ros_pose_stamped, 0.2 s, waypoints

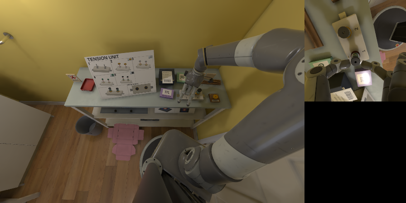R 473 197 84, -1 0 -100, -99 -15 1, 27, tips 0 -25 158, 30 123 159, 0 26 160, -30 125 157. Camera -7 190 713, 37 24 -90, 54 -84 0
pose: {position: {x: 0.4728, y: 0.1971, z: 0.0836}, orientation: {x: 0.759, y: -0.651, z: -0.002, w: 0.002}}
gripper: {position: 0.0274}
thumb: {thumb_x: 0.0000, thumb_y: -0.0247, thumb_z: 0.1580}
index: {index_x: 0.0303, index_y: 0.1227, index_z: 0.1589}
middle: {middle_x: 0.0000, middle_y: 0.0260, middle_z: 0.1605}
ring: {ring_x: -0.0303, ring_y: 0.1246, ring_z: 0.1570}

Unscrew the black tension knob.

pose: {position: {x: 0.4729, y: 0.1965, z: 0.0834}, orientation: {x: 0.621, y: -0.784, z: -0.002, w: 0.002}}
gripper: {position: 0.0252}
thumb: {thumb_x: 0.0000, thumb_y: -0.0247, thumb_z: 0.1576}
index: {index_x: 0.0303, index_y: 0.1252, index_z: 0.1564}
middle: {middle_x: 0.0000, middle_y: 0.0230, middle_z: 0.1605}
ring: {ring_x: -0.0303, ring_y: 0.1245, ring_z: 0.1571}
